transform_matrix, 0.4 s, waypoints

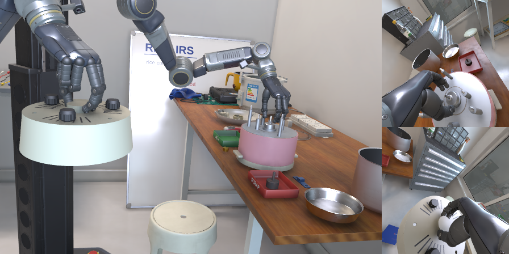R 408 -267 306, 0 0 -100, 99 15 0, 32, tips 15 23 124, 24 69 125, 6 71 125, -10 43 56, -22 42 51. L 480 492 172, 0 -1 -100, -92 39 0, 43, tips 15 -17 125, 24 -76 126, 7 -76 125, -10 -40 65, -21 -39 59. Base. Camera 927 -674 460, -53 80 -28, 81 58 9
right matrix: -0.145 0.989 -0.002 0.408 0.989 0.145 0.000 -0.267 0.000 -0.002 -1.000 0.306; gripper: 0.032; thumb: 0.015 0.023 0.124; index: 0.024 0.069 0.125; middle: 0.006 0.071 0.125; ring: -0.010 0.043 0.056; little: -0.022 0.042 0.051
left matrix: -0.392 -0.920 -0.002 0.480 -0.920 0.392 -0.007 0.492 0.007 -0.001 -1.000 0.172; gripper: 0.043; thumb: 0.015 -0.017 0.125; index: 0.024 -0.076 0.126; middle: 0.007 -0.076 0.125; ring: -0.010 -0.040 0.065; little: -0.021 -0.039 0.059
base: 0.000 0.000 0.000

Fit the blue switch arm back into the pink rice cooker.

right matrix: -0.145 0.989 -0.002 0.408 0.989 0.145 0.000 -0.267 0.000 -0.002 -1.000 0.307; gripper: 0.017; thumb: 0.017 0.050 0.116; index: 0.022 0.056 0.121; middle: 0.006 0.057 0.120; little: -0.021 0.041 0.052
left matrix: -0.297 -0.955 -0.001 0.497 -0.955 0.297 -0.007 0.484 0.007 -0.001 -1.000 0.224; gripper: 0.044; ring: -0.010 -0.040 0.066; little: -0.021 -0.039 0.060
